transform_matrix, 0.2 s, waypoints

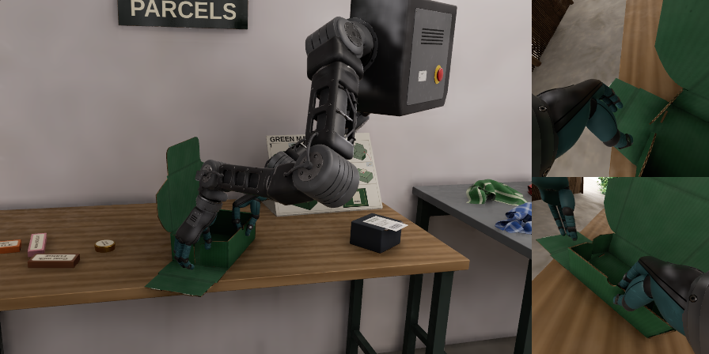R 352 164 58, -13 21 -97, 79 61 3, 0, tips 16 41 124, 20 54 125, 5 50 125, -12 46 121. L 332 388 67, 14 -39 -91, -19 -91 36, 57, tips 15 -11 124, 21 -82 125, 4 -83 126, -12 -83 122. Base. Camera -553 1281 597, 58 -78 -25, -80 -60 3
right matrix: -0.596 0.793 -0.129 0.352 0.766 0.609 0.208 0.164 0.243 0.025 -0.970 0.058; gripper: 0.000; thumb: 0.016 0.041 0.124; index: 0.020 0.054 0.125; middle: 0.005 0.050 0.125; ring: -0.012 0.046 0.121
left matrix: 0.972 -0.193 0.137 0.332 -0.127 -0.913 -0.387 0.388 0.199 0.359 -0.912 0.067; gripper: 0.057; thumb: 0.015 -0.011 0.124; index: 0.021 -0.082 0.125; middle: 0.004 -0.083 0.126; ring: -0.012 -0.083 0.122
base: 0.000 0.000 0.000

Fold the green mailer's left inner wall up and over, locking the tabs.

right matrix: -0.595 0.793 -0.130 0.351 0.767 0.608 0.203 0.164 0.240 0.021 -0.970 0.063; thumb: 0.014 0.075 0.105; index: 0.019 0.029 0.112; middle: 0.005 0.042 0.121; ring: -0.012 0.043 0.120
left matrix: 0.974 -0.114 0.198 0.307 -0.023 -0.910 -0.413 0.437 0.227 0.397 -0.889 0.089; gripper: 0.045; thumb: 0.016 -0.023 0.123; index: 0.021 -0.076 0.124; middle: 0.004 -0.080 0.125; ring: -0.012 -0.081 0.122
